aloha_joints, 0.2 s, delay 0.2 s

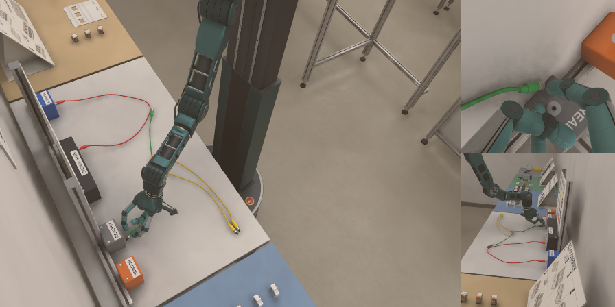R joints -25 22 64 -2 -78 13, 585 203 885, 74 16 -66, 64 14 75, 32, tips 0 30 107, 19 11 152, -19 11 152. Torso joints 811. Base. Camera 801 755 2256, -42 -35 -84, -75 65 10
[-0.434, 0.382, 1.125, -0.036, -1.354, 0.224, 0.22, 0.000, 0.030, 0.107, 0.019, 0.011, 0.152, -0.019, 0.011, 0.152, 0.811, 0.000, 0.000, 0.000]

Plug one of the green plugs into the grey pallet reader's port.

[-0.422, 0.387, 1.053, -0.027, -1.284, 0.164, 0.22, 0.000, 0.030, 0.107, 0.018, 0.011, 0.153, -0.019, 0.010, 0.153, 0.811, 0.000, 0.000, 0.000]
